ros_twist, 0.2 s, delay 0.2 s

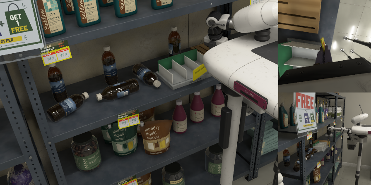R 627 -177 1093, 6 -17 -98, -93 -36 1, 3. Base. Camera -581 787 1881, 78 -32 -54, -44 -89 -10

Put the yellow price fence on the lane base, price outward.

twist: {linear: {x: 0.025, y: 0.073, z: -0.055}, angular: {x: -0.02, y: -0.06, z: -0.50}}
gripper: {position: 0.000}
cmd_vel: {linear: {x: 0.000, y: 0.000}, angular: {z: 0.00}}
